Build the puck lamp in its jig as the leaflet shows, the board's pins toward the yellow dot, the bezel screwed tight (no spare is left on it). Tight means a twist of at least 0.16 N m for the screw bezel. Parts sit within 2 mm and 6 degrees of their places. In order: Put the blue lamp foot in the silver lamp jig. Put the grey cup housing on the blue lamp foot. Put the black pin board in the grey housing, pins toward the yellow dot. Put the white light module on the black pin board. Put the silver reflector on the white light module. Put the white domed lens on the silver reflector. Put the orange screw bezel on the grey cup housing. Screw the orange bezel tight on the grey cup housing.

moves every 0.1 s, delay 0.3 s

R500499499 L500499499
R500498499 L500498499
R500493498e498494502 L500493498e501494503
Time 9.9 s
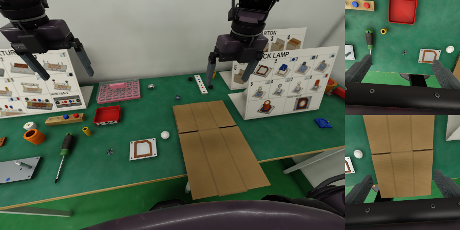C551 R540569334500600500599500516110e587496274 L424561330500600500599500516110e409495256

R500486498e499486502 L500487498e500487502
R500480498e498481502 L500481499e501481503
R500476499e497479502 L500476498e503479503
R500473499e496477501 L500473499e505478503
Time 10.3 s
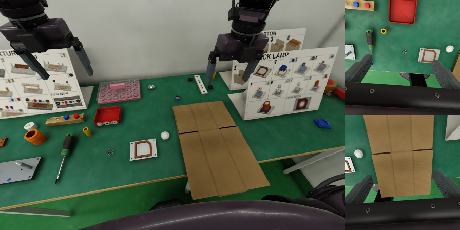C551 R540569334500600500599500516110e587496273 L424561330500600500599500516110e409495255

R500475499e496477501 L500474499e504479503
R500478499e497479502 L500478499e502480503
R500479499e498480502 L500480499e502480503
R500479499e498480502 L500480498e502481503
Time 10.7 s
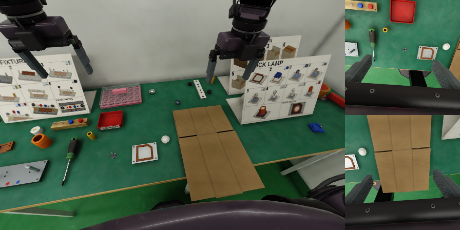C551 R540568334500600500599500516110e586497273 L424559330500600500599500516110e410495256

R500481499e498481503 L500480498e501481503
R500481498e499480503 L500480498e500481503
R500479498e498479502 L500480499e501480503
R500478499e498479502 L500479499e502480503
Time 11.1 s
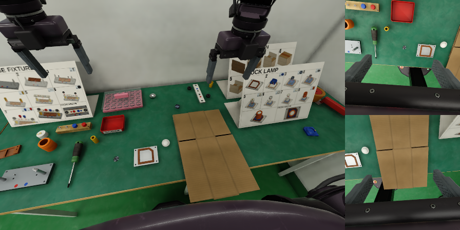C551 R540568334500600500599500516110e586495273 L424559330500600500599500516110e411494255

R500478499e498480503 L500478498e502480503
R500479499e498480503 L501479498e502480503
R500481499e498480502 L501481499e501481503
R500485498e499481504 L500484499e498483503
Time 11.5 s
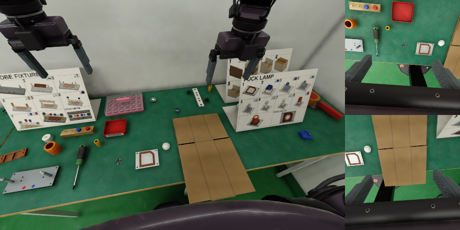C551 R540568334500600500599500516110e586495273 L424560330500600500599500516110e410494255

R500490498e500487504 L500490499e497488503
hold
L499500498
hold
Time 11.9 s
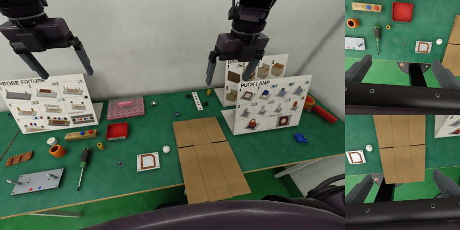C551 R540569334500600500599500516110e587496273 L424561330500600500599500516110e409495256

hold
hold
B500499499
B500493497
B499483492
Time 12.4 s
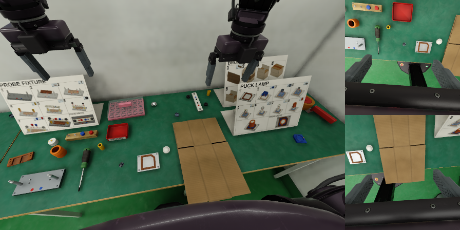C551 R540570334500600500599500516110e587496273 L424562330500600500599500516110e409495255

B498473487
B497464483
B496457479
B496450476
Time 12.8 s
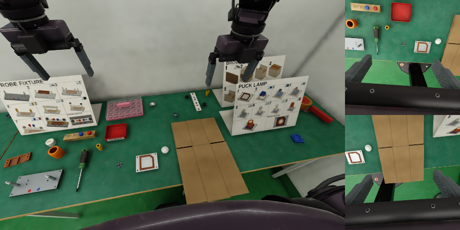C551 R541569334501600500599499516110e592496273 L424562330501600500599499516110e414495256

B496446474
B495443473
B494441472
B495441472
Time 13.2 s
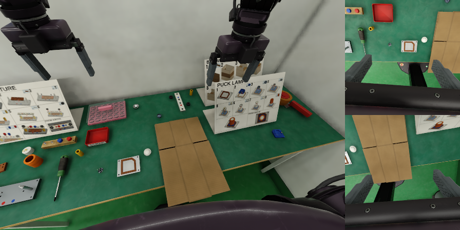C551 R541569334500600500599500516110e591496273 L424561330500600500599500516110e413495257

B495443472
B495447474
B496451477
L497500498 B497458480
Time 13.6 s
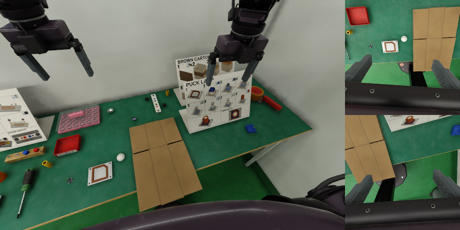C551 R540569334500600500599500516110e590496272 L424561330500600500599500516110e412495256

B497466484
B498475488
B499484492
B500493496
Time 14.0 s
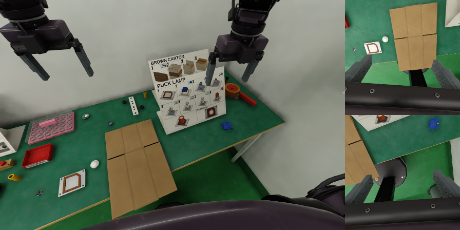C551 R540570334500600500599500516110e587496273 L423561330500600500599500516110e409495256

B504492495
B510481489
B516466482
R510503504 B520456476
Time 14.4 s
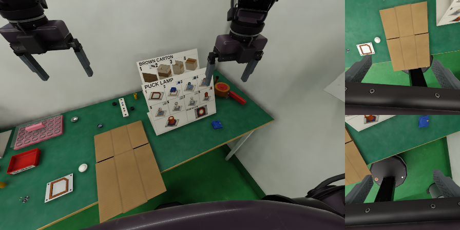C551 R539569334500600500599500516110e586496274 L423561330500600500599500516110e409495256

B522452473
B522454474
B518461479
B512473485
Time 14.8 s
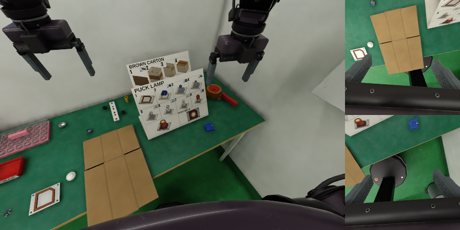C551 R542570335500600500599500516110e592496275 L425562331500600500599500516110e415495260

B505488493
hold
B500501500
B501499499
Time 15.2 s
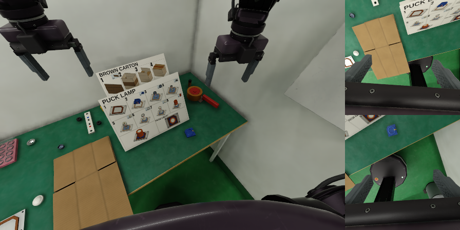C551 R539570333499600500599501516110e584496271 L422561329499600500599501516110e406495253

B502497498
B502495497
B503494497
B503494497
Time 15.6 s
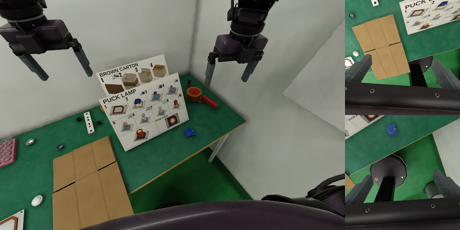C551 R541569335500600500599499516110e589496275 L424562331501600500599499516110e411495257

B503494497
B503493497
B503493496
B504492495
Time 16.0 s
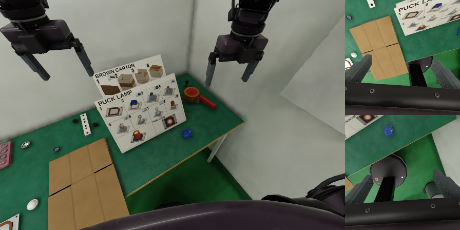C551 R540570334500600500599500516110e587496273 L424561330500600500599500516110e409495255

B504491495
B505491495
B505491495
B505491495
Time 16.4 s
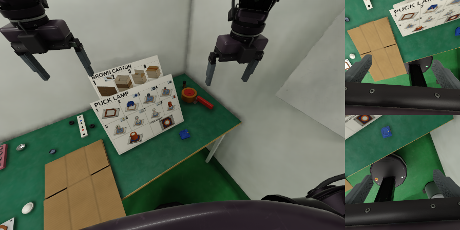C551 R540569334500600500599500516110e588496274 L424561330500600500599500516110e410495256

B504491495
B504490494
B504490494
B505491495
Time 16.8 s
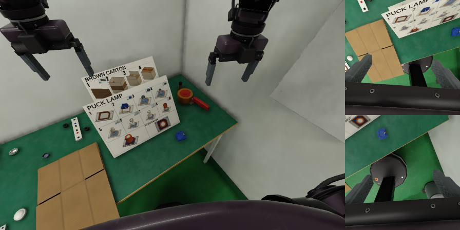C551 R540570334500600500599500516110e587496273 L424561330500600500599500516110e410495256

B505491495
B504491495
B504492495
B504492496
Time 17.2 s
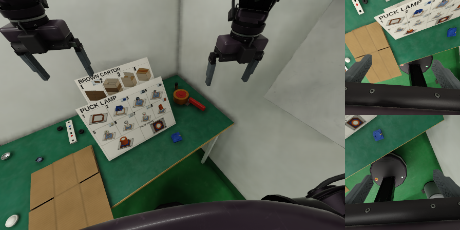C551 R540569334500600500599500516110e587496274 L424561330500600500599500516110e410495256

B503493496
B503494496
B503494496
B503495497
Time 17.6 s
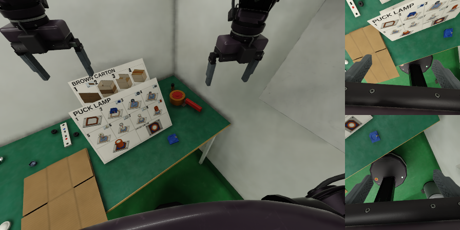C551 R540570334500600500599500516110e587496273 L424561330500600500599500516110e410495256

B502496498
B501497499
B501497499
hold
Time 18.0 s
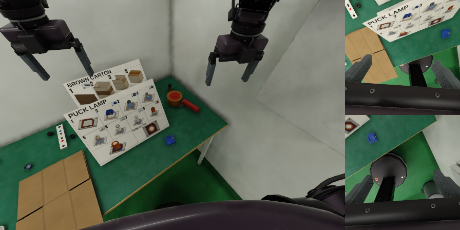C551 R540570334500600500599500516110e587496273 L424561330500600500599500516110e409495256

hold
hold
B500500499
B501499499
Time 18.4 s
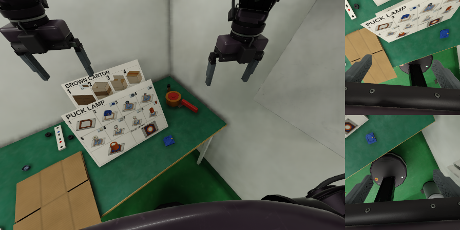C551 R540569334500600500599500516110e587496273 L424561330500600500599500516110e409495255

hold
B501498500
B501498499
B501498499
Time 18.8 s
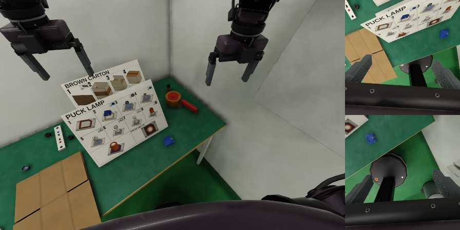C551 R540569334500600500599500516110e587496274 L424561330500600500599500516110e409495256

B501498498
B501497498
B501497498
B502497499
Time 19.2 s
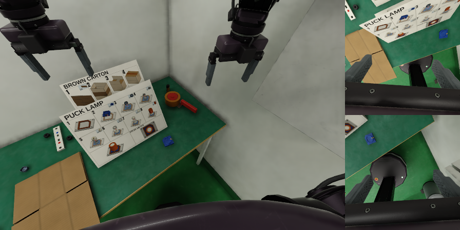C551 R540570334500600500599500516110e587496273 L424561330500600500599500516110e409495256

B502496498
B502496498
B502496498
B502496498
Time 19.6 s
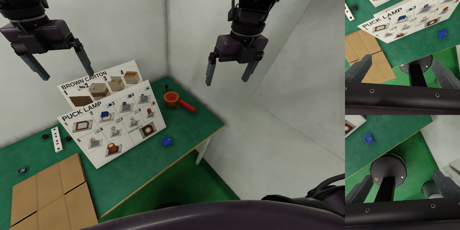C551 R540569334500600500599500516110e587496273 L424561330500600500599500516110e409495256

B499501501
B496506504
B494510505
hold
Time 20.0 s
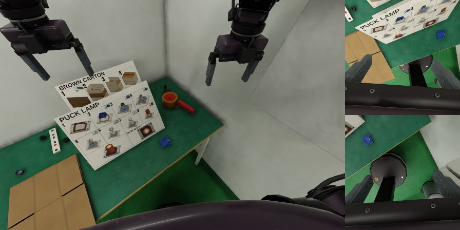C551 R540569334500600500599500516110e587496273 L424561330500600500599500516110e409495255

hold
hold
R505502503
hold
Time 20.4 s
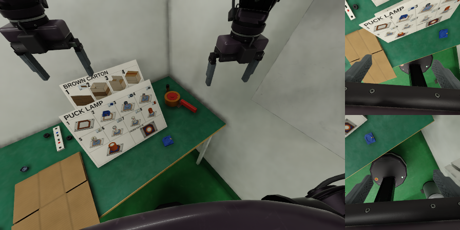C551 R540569334500600500599500516110e588496274 L424561330500600500599500516110e410495256

hold
hold
hold
hold
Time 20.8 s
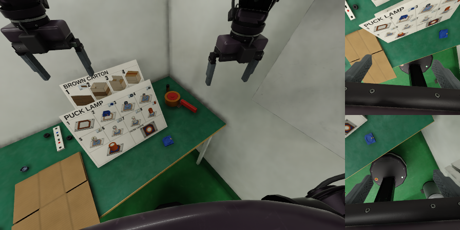C551 R540570334500600500599500516110e586496273 L424562330500600500599500516110e409495255

hold
hold
hold
hold
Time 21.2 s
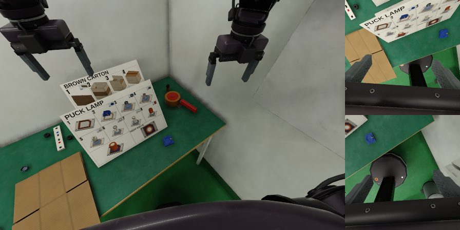C551 R540569334500600500599500516110e587496274 L424561330500600500599500516110e409495256

hold
L502505498500500500460e502500502
L506513498500500500460e501500501
L512524499500501500460e495506505
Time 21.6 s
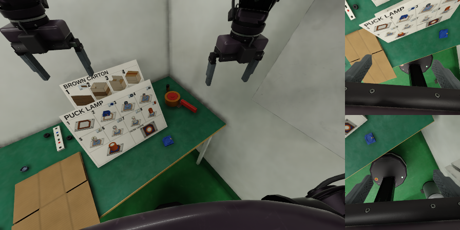C551 R540569334500600500599500516110e587496273 L424561330500600500599500516110e409495255

L517535499500502500500e489512510
L520543499500502500460e485519516
L522547499501502500467e487521519
L523549499e492521520
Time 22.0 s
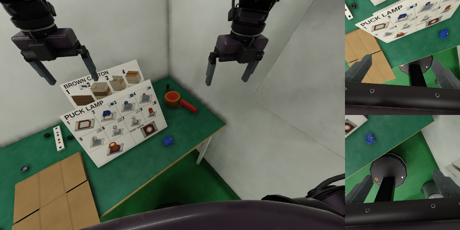C551 R540569334500600500599500516110e587496274 L427569330500600499599500515100e407497257

L523548499500502499500
L523548499500502499500
L523548499501502500500e496531528
L523548499501502500500e498534529
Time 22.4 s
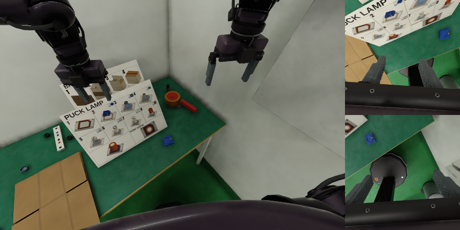C551 R540569334500600500599500516110e587496273 L437590330499600500599501512060e403506265

L522549499e502535528
L523549499500502499500e507534527
L523549498e509537526
L523548499501502500500e513536524
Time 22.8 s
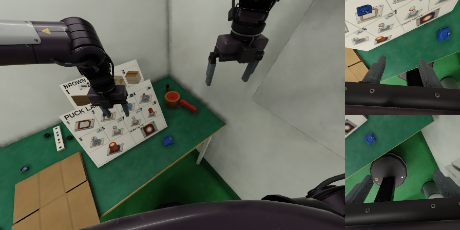C551 R540569334500600500599500516110e587496273 L447612331500600500600501509060e402520277

L523548500501503500500e515537522
L524547502501503500500e517538520
L524546504500503500500
L525544510500505500500
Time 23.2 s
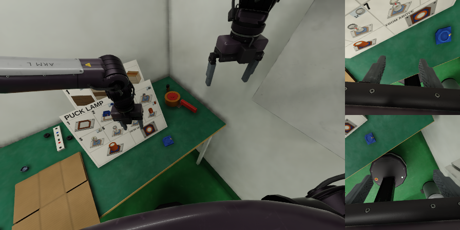C551 R540570334500600500599500516110e587496273 L459637331500600500600500506060e407535287

L528539515501507499500
L537527517501508499500
L544515516501508500500
L545509508501506500500
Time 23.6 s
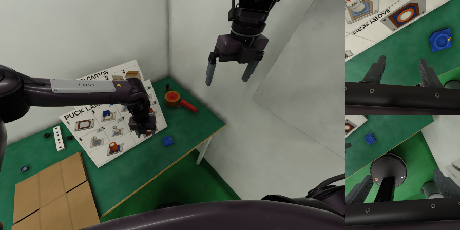C551 R540569334500600500599500516110e587496273 L469655334500600499600500500060e420549295

L538509500
L522511497
L507512498
L499508499
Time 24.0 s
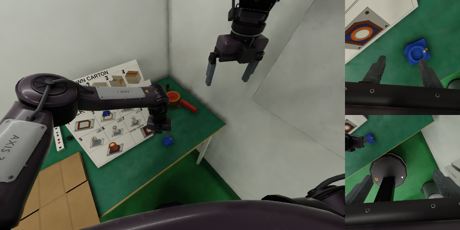C551 R540570334500600500599500516110e586496273 L489663339500600500600500490060e438557298

hold
hold
hold
hold
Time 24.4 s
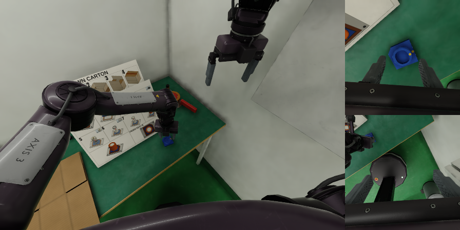C551 R540569334500600500599500516110e586496273 L491666339500600500600500490060e441559298

hold
L499498498
hold
hold
